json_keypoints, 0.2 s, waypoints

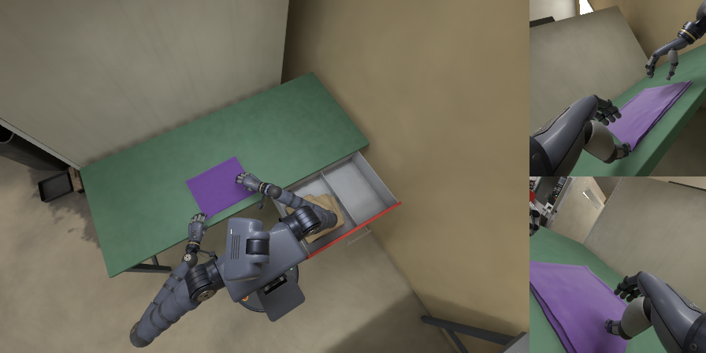R 449 -110 907, 45 35 -82, 73 39 56, 47, tips 15 16 124, 21 78 125, 4 78 125, -13 79 122, -28 81 110. L 361 151 903, 46 -40 -80, -71 37 -59, 48, tips 15 -16 124, 21 -78 125, 4 -78 125, -12 -78 122, -28 -81 110. Base. Camera -20 26 2183, 33 -20 -92, -50 -87 1
{"right": {"points": [395.0, -151.2, 1006.1, 424.8, -122.8, 888.4, 473.9, -96.7, 926.5], "thumb": [14.7, 15.7, 124.5], "index": [21.1, 78.0, 125.3], "middle": [3.6, 78.3, 125.4], "ring": [-12.7, 78.7, 121.7], "little": [-27.8, 80.6, 109.7]}, "left": {"points": [306.2, 199.1, 998.5, 336.9, 163.9, 882.9, 385.2, 139.0, 923.0], "thumb": [14.9, -15.7, 124.3], "index": [21.1, -78.3, 125.3], "middle": [4.0, -78.3, 125.1], "ring": [-12.4, -78.4, 121.5], "little": [-27.9, -80.6, 109.6]}, "base": [0.0, 0.0, 0.000]}

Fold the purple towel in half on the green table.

{"right": {"points": [430.3, -126.3, 1013.3, 452.4, -103.6, 892.6, 499.7, -69.2, 926.8], "thumb": [14.9, 15.4, 124.5], "index": [21.1, 77.5, 125.3], "middle": [3.7, 77.7, 125.3], "ring": [-12.7, 78.1, 121.7], "little": [-27.8, 80.8, 109.6]}, "left": {"points": [321.3, 195.1, 1005.5, 343.8, 167.0, 886.2, 390.1, 133.5, 921.9], "thumb": [15.0, -15.5, 124.3], "index": [21.1, -77.6, 125.3], "middle": [4.0, -77.6, 125.0], "ring": [-12.3, -77.8, 121.6], "little": [-27.9, -79.9, 109.5]}}
